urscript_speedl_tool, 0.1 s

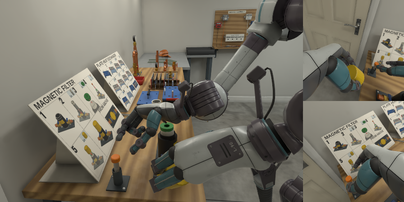R -80 320 468, -63 59 -51, -63 -1 78, 35, tips 21 20 153, 21 96 154, 9 55 91. L 42 279 312, -29 77 57, 89 0 45, 50, tips 21 -23 153, 30 -92 154, 6 -94 154. Base. Camera 457, -1 39 92, 100 3 0

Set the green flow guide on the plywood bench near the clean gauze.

speedl(in_tool([-0.099, -0.028, -0.207, 0.69, -0.16, -0.50]), a=5) # right
rq_move(178) # right
set_thumb([0.000, 0.000, 0.000]) # right
set_index([0.000, 0.000, 0.000]) # right
set_middle([0.000, 0.000, 0.000]) # right
speedl(in_tool([0.000, 0.000, 0.000, 0.00, 0.00, 0.00]), a=5) # left
rq_move(180) # left
set_thumb([0.000, 0.000, 0.000]) # left
set_index([0.000, 0.000, 0.000]) # left
set_middle([0.000, 0.000, 0.000]) # left
set_base([0.000, 0.000, 0.00])
